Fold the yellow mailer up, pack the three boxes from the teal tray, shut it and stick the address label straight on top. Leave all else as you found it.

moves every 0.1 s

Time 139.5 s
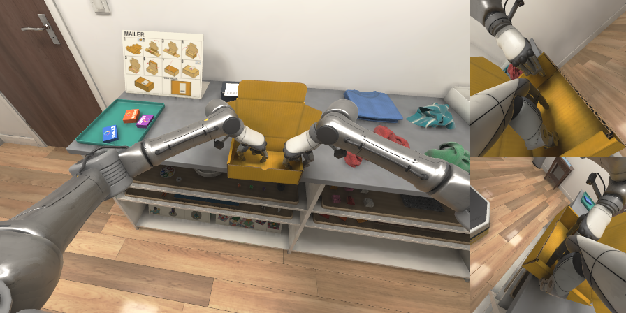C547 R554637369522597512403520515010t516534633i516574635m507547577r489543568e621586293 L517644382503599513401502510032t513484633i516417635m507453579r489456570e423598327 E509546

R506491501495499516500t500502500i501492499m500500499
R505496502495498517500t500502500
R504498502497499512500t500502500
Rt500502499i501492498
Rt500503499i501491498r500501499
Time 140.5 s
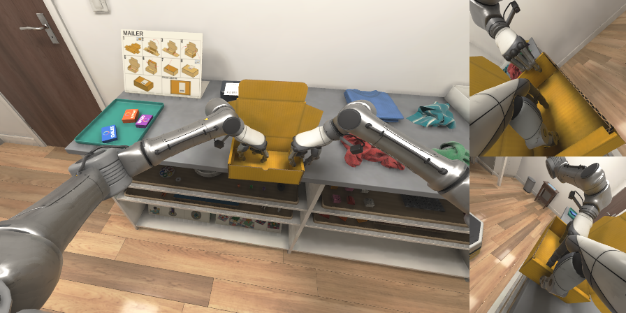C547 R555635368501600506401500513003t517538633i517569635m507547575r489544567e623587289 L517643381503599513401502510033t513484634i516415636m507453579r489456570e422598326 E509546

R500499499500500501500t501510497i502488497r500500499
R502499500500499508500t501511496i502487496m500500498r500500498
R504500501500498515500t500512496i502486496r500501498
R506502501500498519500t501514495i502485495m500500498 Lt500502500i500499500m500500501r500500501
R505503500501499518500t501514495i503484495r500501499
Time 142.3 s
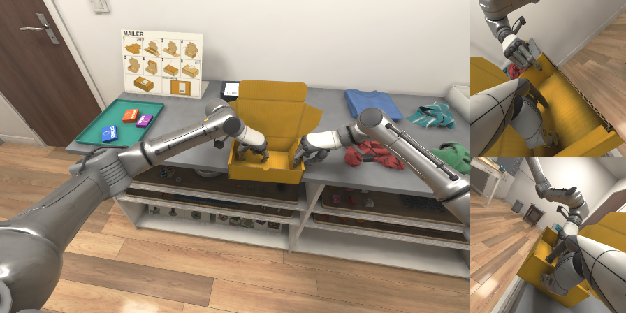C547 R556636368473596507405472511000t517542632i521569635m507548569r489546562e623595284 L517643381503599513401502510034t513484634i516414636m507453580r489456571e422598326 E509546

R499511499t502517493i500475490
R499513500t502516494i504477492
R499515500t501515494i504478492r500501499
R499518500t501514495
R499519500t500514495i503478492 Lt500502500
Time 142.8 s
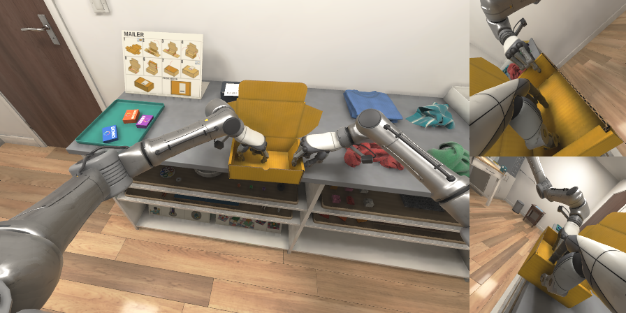C547 R556637369472596507405472510001t517542631i517570635m507548568r489547560e623596285 L517644382503599513401502510037t512487634i516414636m507453580r489456571e423598327 E509546

R499516499t500513496i503477493 Lt500501500
R499515499t500513496
Rt501513496i504478493
Rt501513496 Lt500501500
Rt500513495 Lt500500499
R499515499t500512496i502479494
R499517499t500510497i502482495
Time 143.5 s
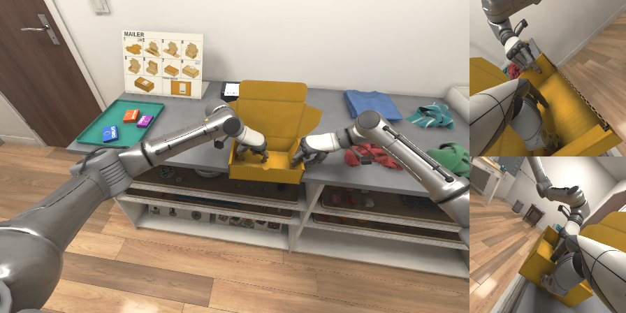C547 R556638370472596508405471510003t517541632i516571635m507549567r489547560e623596285 L517644382503599513401502510037t513487633i516414636m507453580r489456571e423598327 E509546

R500519499t500508498i502484496 Lt500499500
R500520499t500507498i503485496
Rt500507498i502486496 Lt500499501
R500521499t500506498 Lt500499501
Rt500506499
Rt500506499i502487497
Rt500506498i502488497 Lt500499500
Rt500507498
Rt500506498i501488497
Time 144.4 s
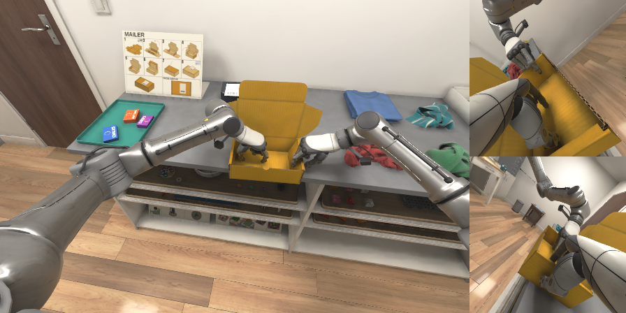C546 R556638370472596509405471510005t517538633i516570635m507550565r489547560e623596285 L517644382503599513401502510036t513485634i516413636m507453580r489456571e423598328 E509546

Rt500506498
Rt500506498
R500501501499500500500t500505499i501491498m500499502 Lt500499500
R500499501498500499500t500502500i501497500m500500501
R498499501t500499500i501500500 Lt500498500
Ri500501500
R498498498499500498500t501502500i500499500
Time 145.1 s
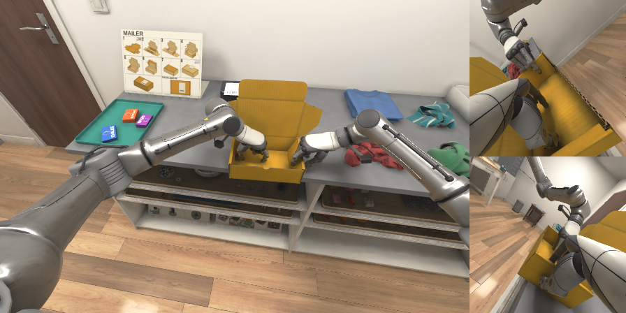C547 R556637369472596507405472510009t516536633i517572636m507549566r489547560e622596284 L517643381503599513400501510035t513485634i516414636m507453580r489456571e422598326 E509546

R497498498501501491500t501502500i500498500
R495497498503502485500t500499500i500500499m500500501r500499501
R493495498503502481500t499496499i500502499
R493495497503502481500t500500499i500499499
R493496497504502481500t500498499i501501500
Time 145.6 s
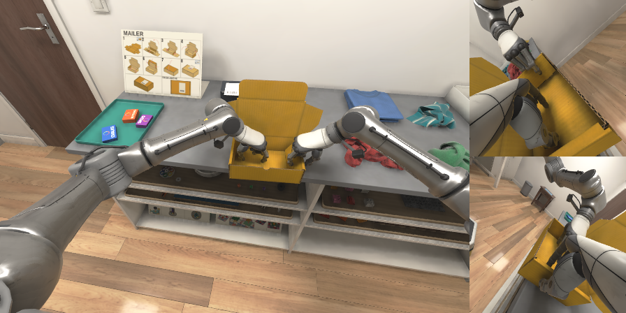C547 R555636369497599511401496513014t516532633i516575635m507550567r489546561e623590287 L517643381503599513401502510035t513485634i516414636m507453580r489456571e422598326 E509546

R494498497504502481500 Lt500498499
R494500498503502482500
R494504498502501484500
R495510498501501487500
R496513499500501491500t500502500i500496499m499498513r500497510
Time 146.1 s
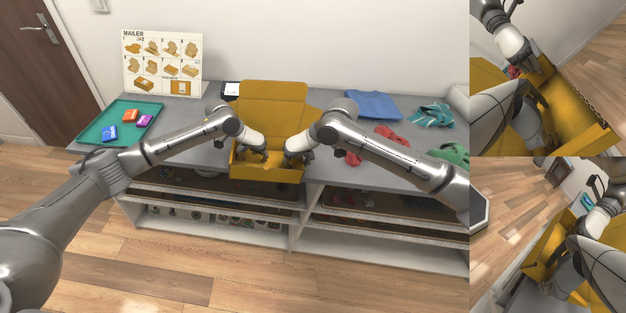C547 R553637368527595515404525516017t515529633i517576635m507550567r489546561e620586292 L517644381503599513401502510034t513484633i516414635m507453580r489456571e422598326 E509546

R499512499500501495500t501514497i501485496m499498510r500498508
R501507499t502527491i503474491m500499505r500499503
R503503499t504534487i505471489m500500497r500500497
R504502499t503533487i504474490r500500497 Lt500499501
Rt503532487i501473489m500500497r500501497
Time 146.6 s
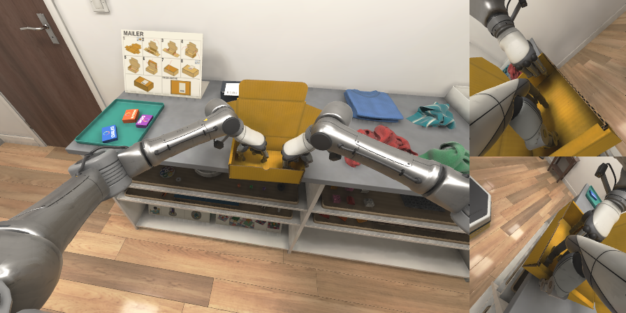C547 R554640369531594515406529517007t516534633i524568634m507547574r489544566e619587293 L517644381503599513401502510034t513484633i516414635m507453580r489456571e422598326 E509546

R500502498t503530487m500500497r500501497 Li500499500
Rt502525490i502487496m500500497r500501497
Rt503527488m500500497r500501497 Lt500499500
Rt503530487i503484494m500500497
Rt504533485i504481492m500500497r500501498
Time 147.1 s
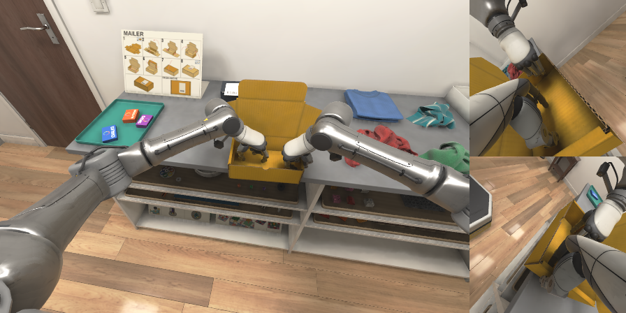C547 R555640368532594515406529517000t517539632i518559632m507548571r489545561e619587293 L517643381503599513401502510035t513484634i516413635m507453580r489456571e422598326 E509546

Rt504533485m500500497r500501499
Rt504533484
Rt504533484i504481491
Rt504533484
Rt504533484
Rt504533484
Rt504534484
Rt504534484
Rt504534483 Lt500500499
Rt504534483
Rt504534483
Rt504534483
R500499499500500500500t504534483 Li500501500
Rt504534484
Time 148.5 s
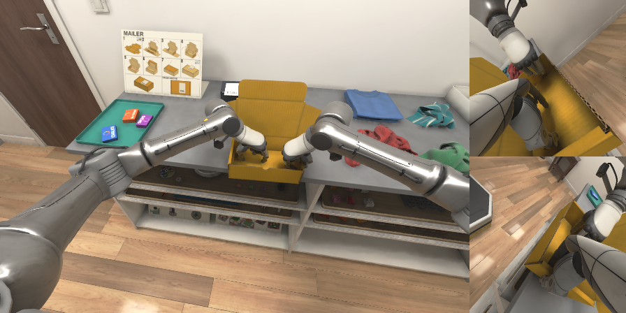C547 R555640368532594515406529517000t517539632i518559632m507549569r489547560e619587293 L517644381503599513401502510035t513485633i516413635m507453580r489456571e422598326 E509546

Rt504534483 Lt500499501
Rt504534483
Rt503530486i503483493
Rt502525490i502488496
Rt501521492i501493498 Lt500499500
R500495500498500504500t501517494i501496499
R500488501496499509500t500514495i500499500
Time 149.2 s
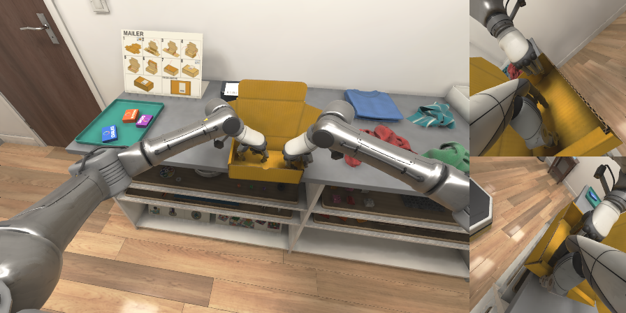C547 R555639368528595513405526516001t517538633i518560633m507550568r489547560e619587293 L517643381503599513401502510034t513484634i516414635m507453580r489456571e422598326 E509546

R501485502495499513500t500512496i500501500
R502486501495499514500t500510497i500502501 Li500499500
R503491500495499516500t499507498 Lt500501500
R503495500496499517500t499507498i500496499 Li500496500
R503498500497499518500t499506498
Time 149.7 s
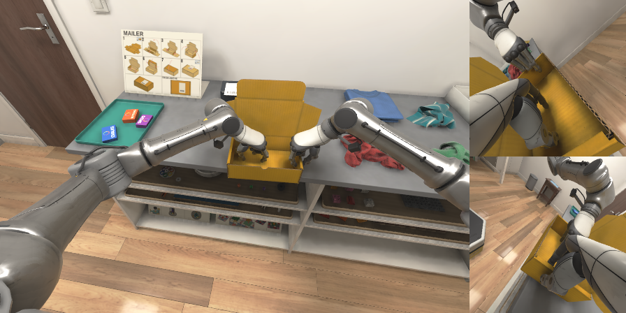C547 R555635368501600505401501512000t517541633i517564635m507549568r489547560e622587290 L517643381504599513401502510033t513484634i516415635m507453580r489456571e422598326 E509546

R503499500498499518500t499507498i500494498
R503500500499499518500t499507498i501495499 Li501496500
R503502499500500518500t499506498i501496499 Li501497501
R502502499501500512500t499505499 Lt500501500
Rt498503499i500497499r500500501
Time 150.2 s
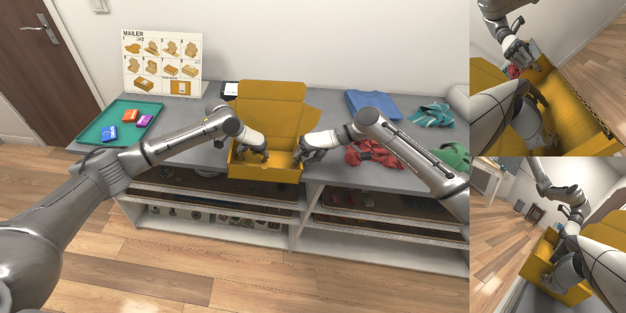C547 R555636368474597505404474511000t517542633i517564635m507549568r489547560e622594285 L517643381503599513401502510036t513485634i517411636m507453580r489456571e422598326 E509546

R499499500500500501500t498501500i500498499m500500502r500499502 Li500501500
Rt498502499i500497499m500499503r500499503
Rt499513496i502487496m500499504r500499503 Lt500501501i500502500
Rt501525489i504476490r500500501 Li499502500
Rt502531484i506470484m500500499r500500499
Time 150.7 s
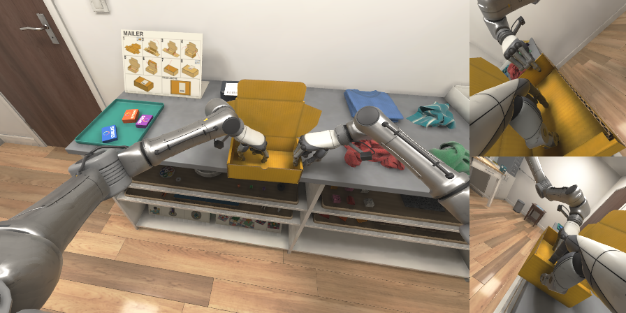C547 R555636369474596505404474511000t517543633i519563635m507547572r489545563e622594285 L517643381503599513401502510035t513485634i516413636m507453580r489456571e422598326 E509546

Rt502530484r500501498
Rt502530485i505469484m500501497r500501498
Rt502530485r500501498
Rt502530485 Lt500500499
Rt502530485m500500499
Rt502530485
Rt502530485
R499499498t501530485
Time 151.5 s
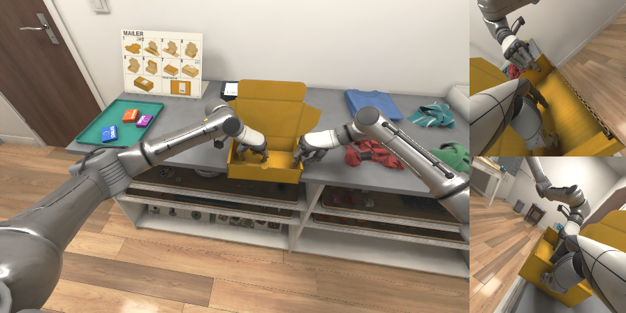C547 R555636369474597504404474511000t517543632i517562634m507548568r489547560e622594285 L517644381503599513401502510035t513485633i516413636m507453580r489456571e422598326 E509546

R499499497t501530485 Li501500499
Rt501530485
Rt501530485
Rt501530485
Rt501530484 Lt500499501i500500501
R499500499t500527487i505473487
R499503499t499524489i504475489
R499505499t499521491i504477490 Lt500499500
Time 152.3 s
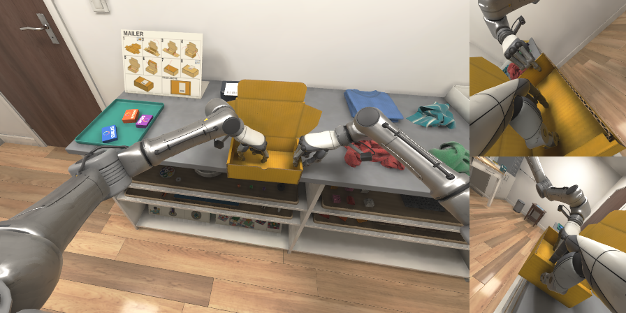C547 R555636368474596505404474511000t518544632i519563635m507548568r489547560e622594284 L517643381503599513401502510035t513485634i517413636m507453580r489456571e422598326 E509546

R499508498t498520492i502479491
R499511498t498518492i501479491
R499513498t498517493i503480492
R499515499t498516494
R499517498t501515494
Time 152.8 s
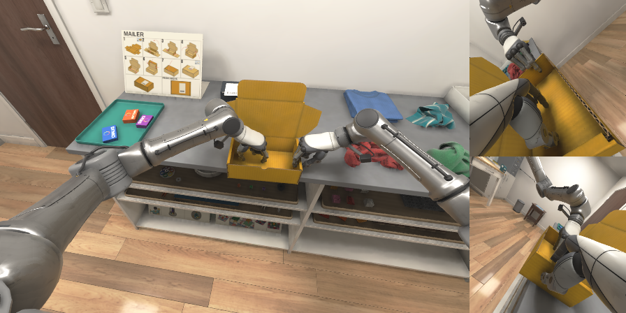C547 R556637369474596505404473511000t518545632i517564635m507549568r489547560e622595285 L517644382503599513401502510035t513484634i517413636m507453580r489456571e422598327 E509546

R499518498t501515495i503480492
Rt501515494
Rt501515495
Rt501515494
Rt501515495
R499513498t502522490i505474488 L500501501500500499500
R499505499t503528486i506468484 L500500502500499497500t500500499
